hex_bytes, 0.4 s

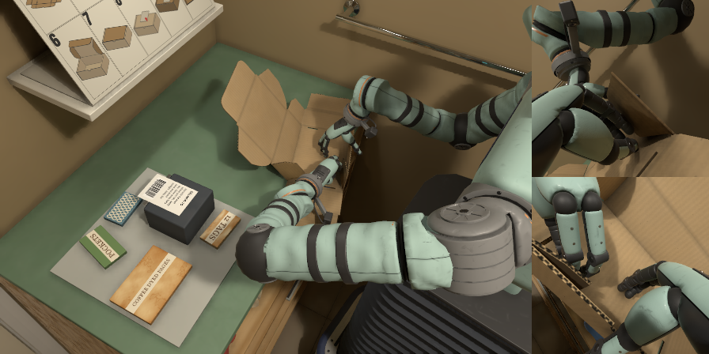R 227 847 783, 31 95 -7, -92 32 21, 76, tips 13 -7 104, 18 81 106, 4 82 105. L 204 854 719, 38 74 55, -42 67 -61, 5, tips 13 -31 104, 18 -48 105, 3 -48 106. Base. Camera 1695, 2 77 63, 100 -3 0

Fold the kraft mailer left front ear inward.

7FB7F980380080080008A8078107F580280F8077F68128057A89326C67FD63460CEEA8008008008097F3805800800800800800800
